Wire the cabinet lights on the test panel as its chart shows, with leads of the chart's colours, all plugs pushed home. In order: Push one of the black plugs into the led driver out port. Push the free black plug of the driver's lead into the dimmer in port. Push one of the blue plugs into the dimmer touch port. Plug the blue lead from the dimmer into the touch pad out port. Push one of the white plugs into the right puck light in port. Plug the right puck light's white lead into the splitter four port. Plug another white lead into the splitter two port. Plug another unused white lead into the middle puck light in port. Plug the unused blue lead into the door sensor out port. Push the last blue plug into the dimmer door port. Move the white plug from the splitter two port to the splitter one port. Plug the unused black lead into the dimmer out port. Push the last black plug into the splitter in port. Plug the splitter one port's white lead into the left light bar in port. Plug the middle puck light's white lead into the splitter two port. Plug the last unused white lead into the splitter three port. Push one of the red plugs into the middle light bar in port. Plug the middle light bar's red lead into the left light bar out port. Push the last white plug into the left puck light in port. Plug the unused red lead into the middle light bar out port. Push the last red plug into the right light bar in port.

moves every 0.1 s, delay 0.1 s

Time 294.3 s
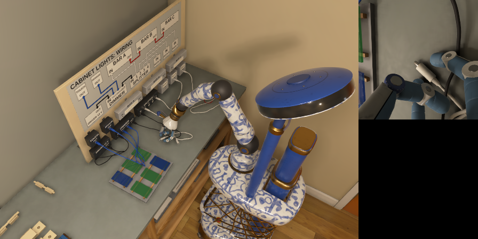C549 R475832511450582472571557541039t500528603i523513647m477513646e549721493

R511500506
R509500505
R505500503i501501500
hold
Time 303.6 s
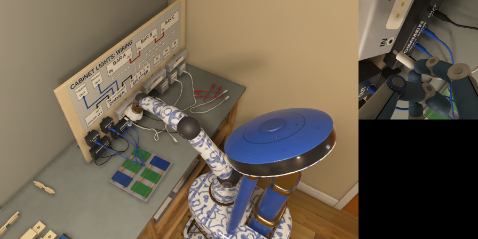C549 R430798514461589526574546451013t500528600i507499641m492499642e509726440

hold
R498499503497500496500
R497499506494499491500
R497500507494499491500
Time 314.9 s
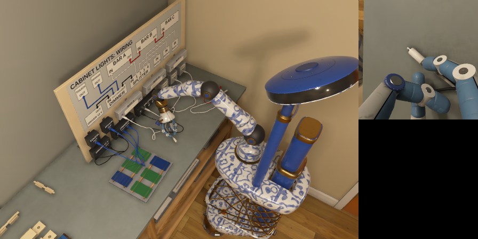C549 R491830511531582452455557568024t500529602i513508647m487508647e538742513

R501510497
R501508499
R500505500
Rm499501501
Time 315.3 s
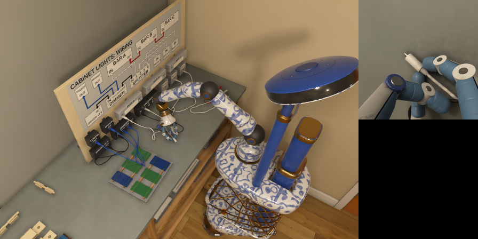C549 R491833510531582452455557568022t500528602i513506646m488506646e537742514

Ri500503501m498503501
Ri501505502m497505502
Ri490498498m509498498
Rt500500499i483493490m517493490
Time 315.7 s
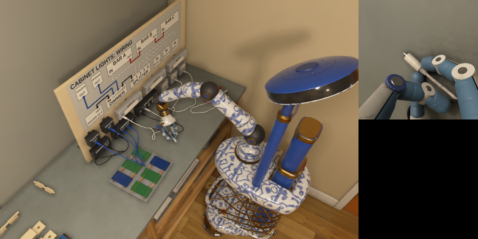C549 R491834510531582452455557568022t500528603i513506646m487506646e537742514

Rt500500498
Ri488496492m512495492
Ri490500495m511499495
Rt500500501
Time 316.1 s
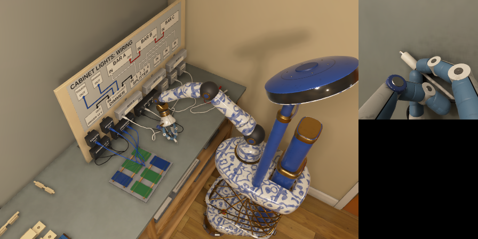C549 R491834510531582452455557568014t500528601i508501643m491501643e537743514

Ri491501496m510501496
hold
hold
hold
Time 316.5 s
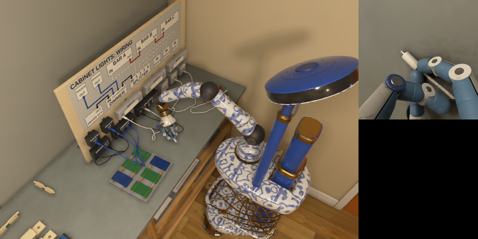C549 R491834510531582452455557568014t500528602i508503643m492503644e537742514

hold
hold
Rt500499499i484493489m516492489
hold
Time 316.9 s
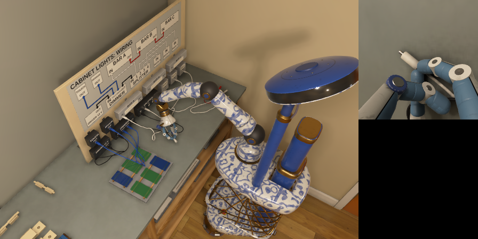C549 R491834510531582452455557568014t500528602i508503643m493503643e537742514

Rt500500499m516493489
Ri484498490m515498490
Rt500501501
Rt500500502
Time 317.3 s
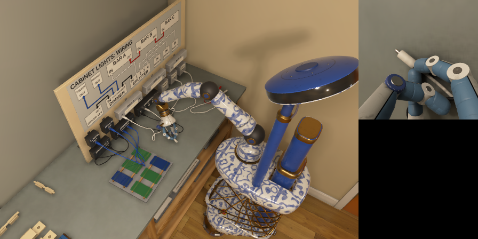C549 R491834510531582452455557568013t500528601i508499642m493499642e537742514

hold
hold
hold
hold
R510496496500498499500
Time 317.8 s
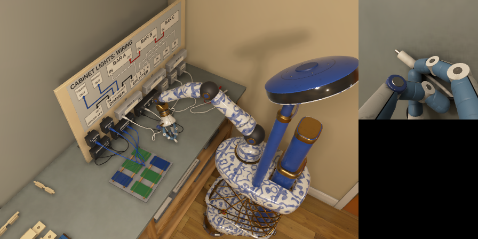C549 R491834510531582452455557568013t500528603i507499642m493499642e537742514

R520492494500495499500
R528490494500489500500
R531490498500484500500
R529493503501478501500
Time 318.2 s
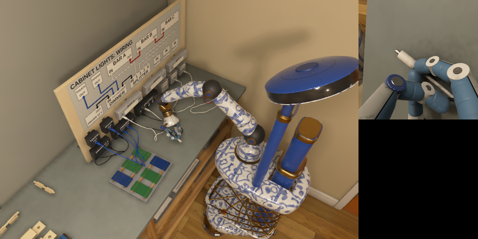C549 R500831508536582456448557563013t500528603i507499642m493499642e543735511

R526496509502474502500
R521498513502472501500
R517498515501470500500
R514498518500470499500
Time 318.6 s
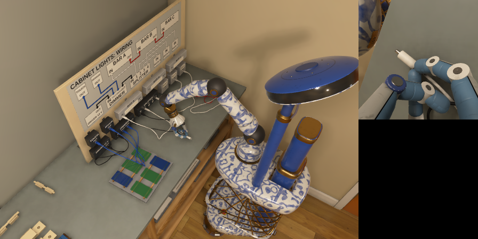C549 R511829513548584473427555541013t500528603i507499642m493499642e545732508

R511498521500470498500
R508497523500470498500
R504497522501470499500
R502497522502470500500
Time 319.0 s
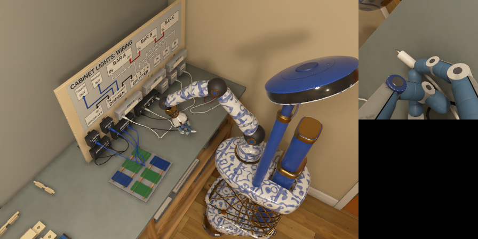C549 R515828522556583496417556506013t500528603i507499642m493499642e546731507

R499496523503470500500
R495495523501471501500
R493495522499470501500
R491495522497470502500
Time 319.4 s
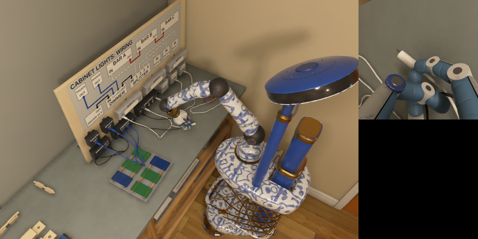C549 R514827532552583520422555472013t500528603i507499642m493499642e548728505

R489493521495470502500
R488492519495470503500
R487491517496470504500
R486491515498470504500
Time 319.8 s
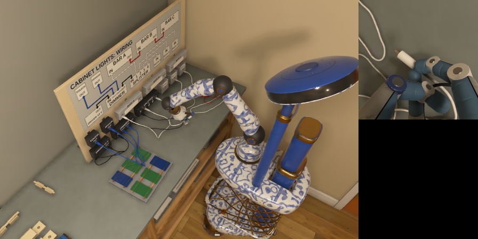C549 R509824541537587534440550437013t500528603i507499642m493499642e554724505

R485491514500469504500
R484491512501469503500
R483492511502470502500
R481494510504470500500
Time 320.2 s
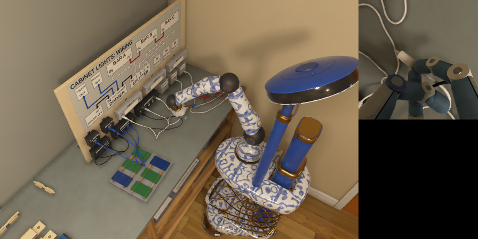C549 R502820547515588545472548417013t500528603i507499642m493499642e560720504

R479496509504470499500
R479498508503470498500
R479499509502470498500
R479500508500469499500
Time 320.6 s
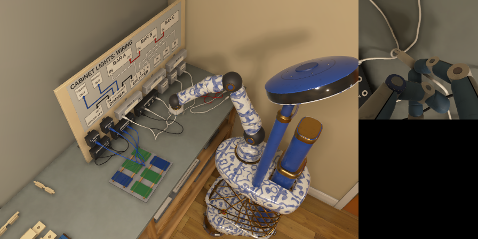C549 R493819552496586551511551415013t500528603i507499642m493499642e562720505

R479500508498469500500
R479500508497470501500
R478501509497471501500
R474502510497473501500
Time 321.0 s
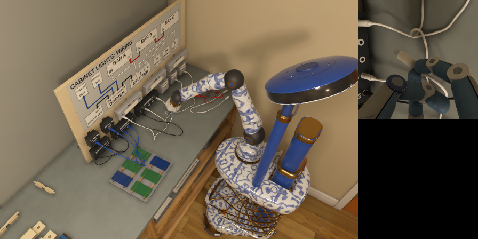C549 R483819555475587543548549427013t500528603i507499642m493499642e565720511

R470503512498475501500
R469507513498479500500
R471511513499484500500
R475513512499490501500
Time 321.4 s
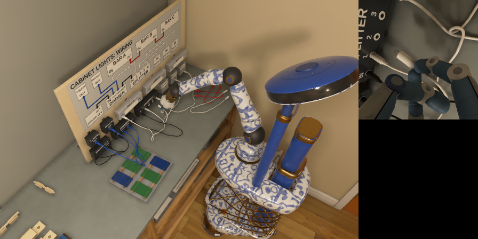C549 R471821559464588530570547446013t500528603i507499642m493499642e562728524

R481511509499495501500
R489507505499498501500
hold
hold
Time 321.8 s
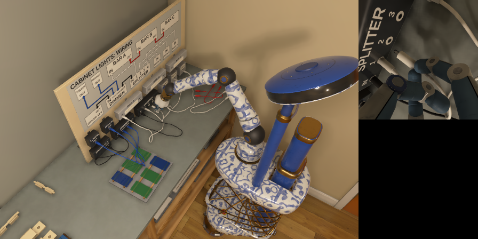C549 R464825562461588526574547451013t500528603i507499642m493499642e559733529

hold
R497501503499499498500
R495502506498499496500
R494503507497499496500
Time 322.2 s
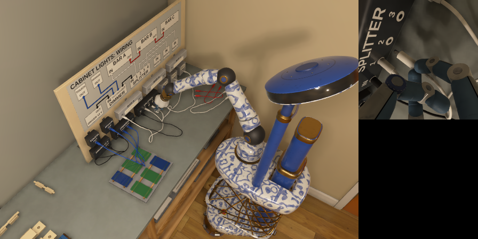C549 R463825563463589525575545451013t500528603i507499642m493499642e558735530

R494502505
R495501504
R496500503
R495500504
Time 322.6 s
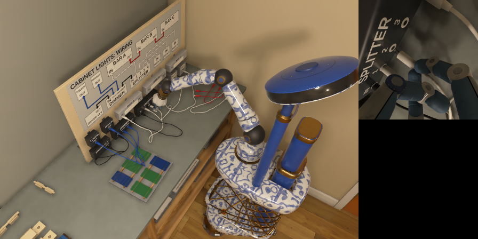C549 R461826565465591523576542451013t500528603i507499642m493499642e556738532

R494500504
R495499503500500500500
hold
Rt500500498
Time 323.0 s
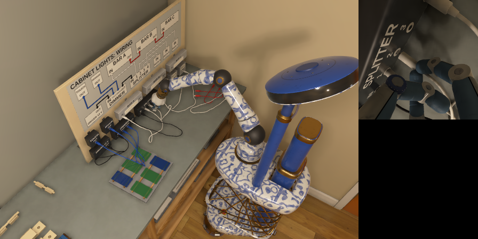C549 R460826566465591522576541451013t500528603i507502642m493501642e555740533

Rt500500499
hold
R498499501t500500501
R497498502
R494498504
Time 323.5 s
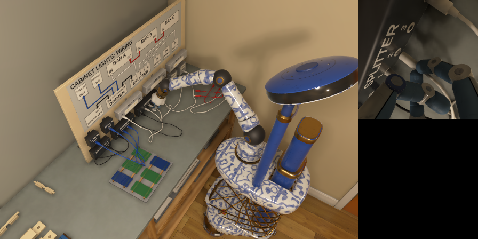C549 R459826566465591522576541451013t500528602i507502643m493502643e555740533

R492498505
R492498505
R491498506
R490499506
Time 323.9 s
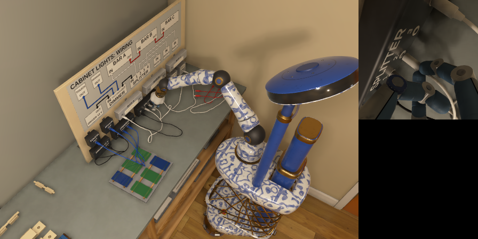C549 R458825568466591522577541451016t500528602i507507643m492506643e553742534

R490500506
R493499505
hold
hold
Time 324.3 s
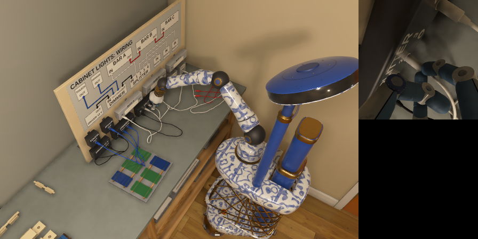C549 R457825568466591522577540450019t500528602i507509644m492509644e552743534

hold
Ri500499497m500499497
Rt500500498i508504499m492504499
Ri508504499m492504499
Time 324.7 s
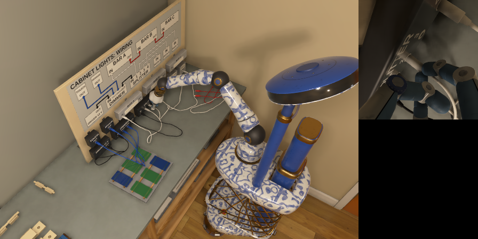C549 R456825569466591522577541451022t500528602i509511643m490511643e552743534

Ri509503499m491503499
R499500500i508503500m491504499
Ri503499502m497500502
R500500500t500500501i500497503m501497503
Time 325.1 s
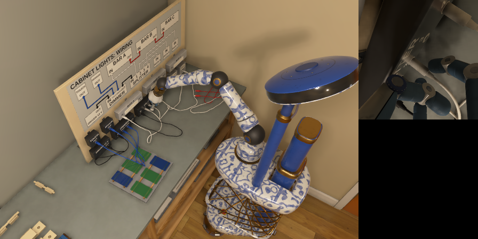C549 R455825569465591523576542451035t500528600i518514643m481515642e552743534

Ri497495502m505494502
Rt500500502i498497503m503496503
Ri499498502m501498502
hold
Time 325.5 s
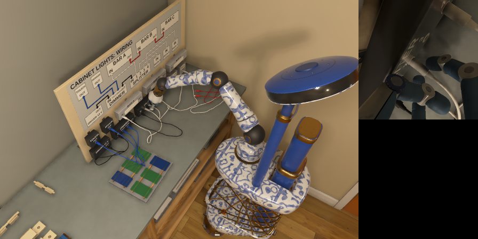C549 R455825569465591523576542451029t500528602i517510647m484510647e552743534

hold
R510490494
R522481489
R535473487
R543472488499501499500
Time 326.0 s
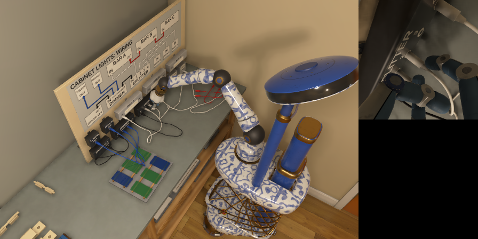C549 R461820566465591523576542451029t500528603i516510647m483510647e560734531

R550473492498505498500
R554475496497510497500
R554480501496515496500
R553484504496520495500
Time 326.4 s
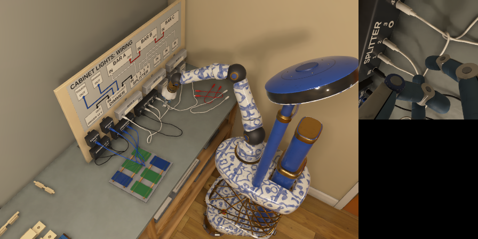C549 R482809563469592524571540442029t500528603i516510647m483510647e575721522

R553488507496525494500
R554490509497529494500
R554492511498532494500
R552494512499534494500
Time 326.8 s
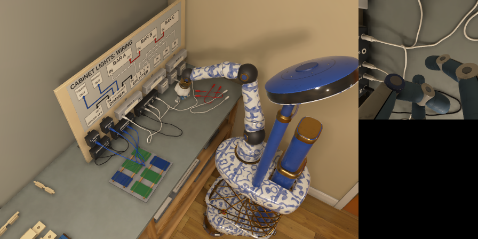C549 R505804566484594529547533418029t500528603i516510647m483510647e583715511

R551497513501534494500
R550499515503534495500
R549501515505535496500
R549503515507535496500
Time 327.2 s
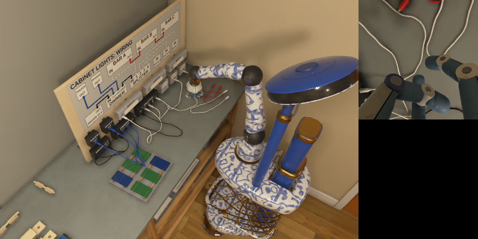C549 R527803572505594533505533406029t500528603i516510647m483510647e585713506

R549505516509534496500
R548508517511532497500
R547511518512530497500
R545513517512527498500
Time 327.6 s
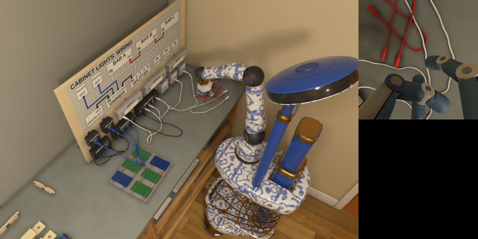C549 R548805578526589538463546419029t500528603i516510647m483510647e585712506

R542515516510522498500
R539518516509517498500
R535523515506511499500
R529526513503505500500
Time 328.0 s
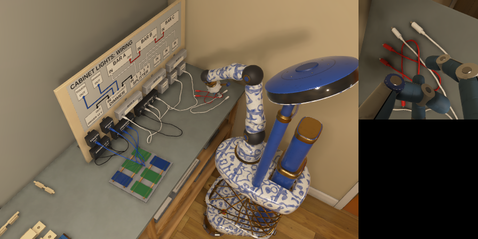C549 R566812585539583540444556440029t500528603i516510647m483510647e585714510

R520527509
R512525505e499506516
R505515502
R502505500
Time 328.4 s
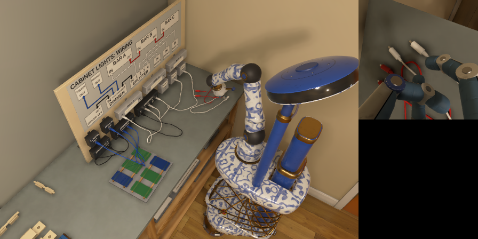C549 R574823588540582540442557442029t500528603i516510647m483510647e585716516

R500500499
hold
hold
hold
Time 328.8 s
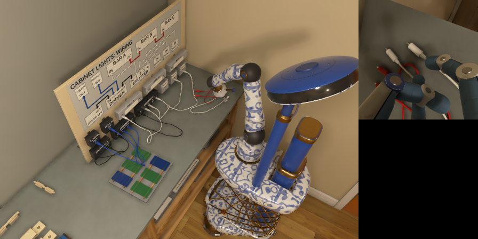C549 R574824588540582541442557442029t500528603i516510647m483510647e585716516

R505508505
R510517510500499500500
R509519510
R506516506
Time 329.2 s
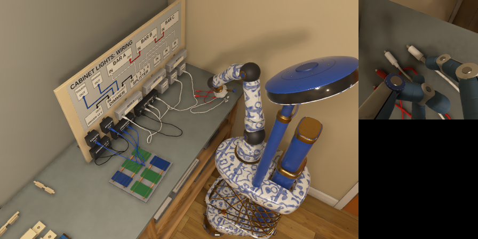C549 R576828591540582541443557441029t500528603i516510647m483510647e584718520

R503513502
R501511501
R500506500
hold
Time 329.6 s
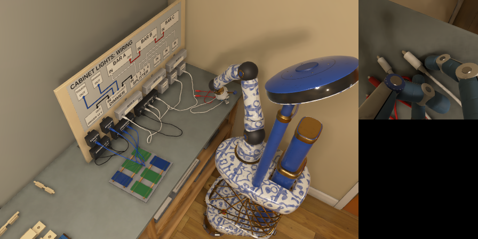C549 R577833592540582541443557441027t500528603i516508646m484508646e583720523

Ri501504501m498503502
R501502501i501507502m498505503
Ri490499501m509498501
Ri484494493m515493493
Rm514494492
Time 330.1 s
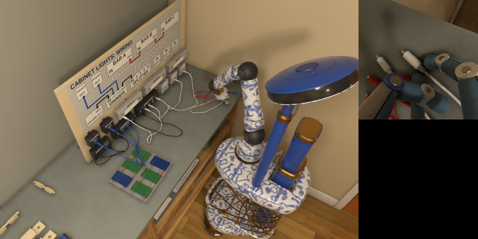C549 R577833592540582541443557441023t500528603i513506647m487506647e583720523

Ri493498495m508498495
Ri495502498m507501498
hold
Ri495501499m508499498
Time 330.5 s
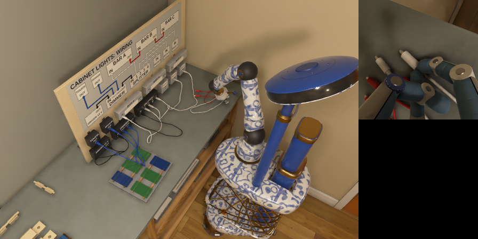C549 R578834592540582541443557441016t500528603i509504644m491504644e583720523

hold
hold
hold
Rt500500498i484492489m514492490
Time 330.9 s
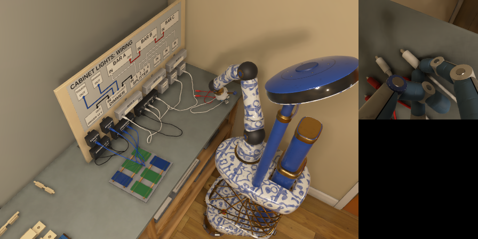C549 R577834592540582541443557441016t500528603i510505645m492504645e583720523

hold
Rt500500499i485493490
Rt500500501i488498493m513499492
Ri488500494
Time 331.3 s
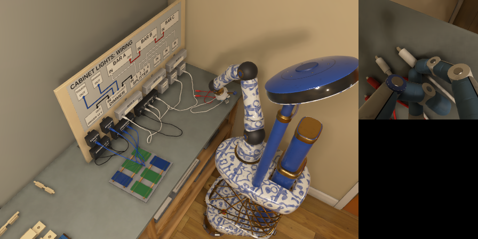C549 R577834592540582541443557441013t500528601i507500642m493498643e583720523

hold
hold
hold
hold
R498486499
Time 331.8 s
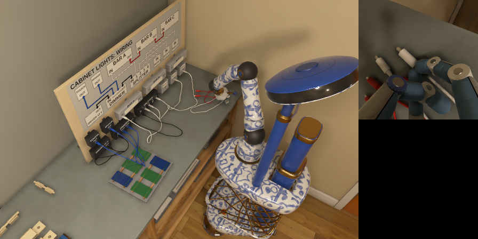C549 R578834592540582541443557441013t500528602i507500643m493499643e583720523

R495471497
R487461491499498500500
R478460487498496500500
R472466485495491500500
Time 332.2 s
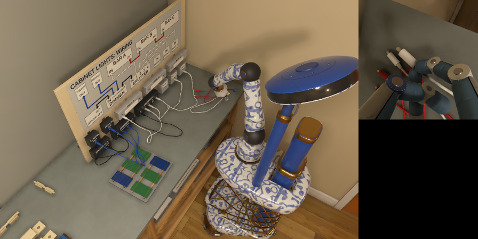C549 R575824590539582541443557440013t500528602i507500643m493499643e585716517

R469475484492485500500
R467482484490480501500
R465487483489476502500
R464491483490473502500
